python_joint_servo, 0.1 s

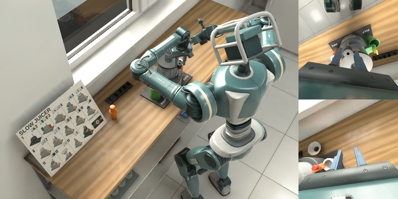R joints 90 47 -94 115 -129 70 70, 542 -166 993, 64 5 -77, 9 -100 1, 36. L joints 93 22 -82 104 -86 98 -115, 403 35 1025, 0 0 -100, 30 95 0, 36. Torso joints 399. Base. Camera -565 865 2271, 53 -34 -78, -55 -84 0
right.servo_j([1.579, 0.828, -1.649, 2.000, -2.250, 1.219, 1.224])
right.gripper.move(0.036)
left.servo_j([1.617, 0.386, -1.433, 1.817, -1.493, 1.708, -2.005])
left.gripper.move(0.036)
torso.move(0.399)
base.move(0.000, 0.000, 0.000)

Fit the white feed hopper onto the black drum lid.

right.servo_j([1.578, 0.829, -1.650, 2.001, -2.251, 1.219, 1.225])
left.servo_j([1.670, 0.379, -1.406, 1.796, -1.437, 1.742, -2.007])
